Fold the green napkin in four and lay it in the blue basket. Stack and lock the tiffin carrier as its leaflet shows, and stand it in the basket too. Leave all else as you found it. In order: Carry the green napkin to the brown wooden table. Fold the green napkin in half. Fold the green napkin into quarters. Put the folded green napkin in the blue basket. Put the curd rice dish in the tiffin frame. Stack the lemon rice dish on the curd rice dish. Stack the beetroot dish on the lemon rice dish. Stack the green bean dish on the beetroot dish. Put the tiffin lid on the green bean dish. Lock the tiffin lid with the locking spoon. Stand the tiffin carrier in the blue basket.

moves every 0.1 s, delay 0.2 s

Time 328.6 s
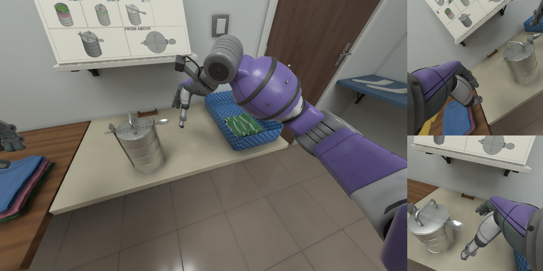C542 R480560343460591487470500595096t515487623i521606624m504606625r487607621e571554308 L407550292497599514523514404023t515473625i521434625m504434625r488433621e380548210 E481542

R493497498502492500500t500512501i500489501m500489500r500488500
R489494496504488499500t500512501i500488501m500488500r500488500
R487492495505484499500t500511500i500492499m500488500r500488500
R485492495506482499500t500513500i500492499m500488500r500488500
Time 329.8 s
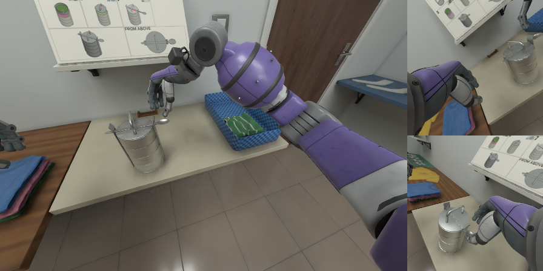C542 R466553338472595485421487560031t515523624i521570626m504569625r487571622e559549312 L407550292497599514523514404023t515473625i521434625m504434625r488433621e380548210 E481542

R485493495506482500500t500507499i500494499m500497499
R485493495506482499500t500502500i500499500m500499500
R486494494505482499500t500505499i500497499m500498499
R486494494506482499500t500499500i500502500m500501500
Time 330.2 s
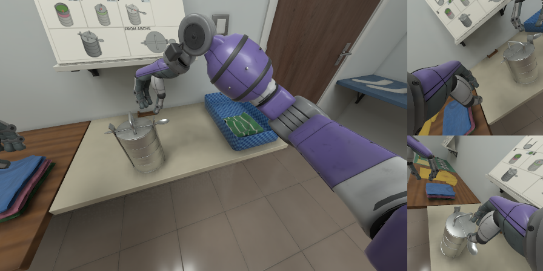C542 R460549336477596486408483536025t515526624i521566625m504567625r487568622e552546314 L407550292497599514523514404023t515473625i521434625m504434625r488433621e380548210 E481542

R487495495506483499500
R487497495506483499500
R488499495506482499500
R488502495506482499500
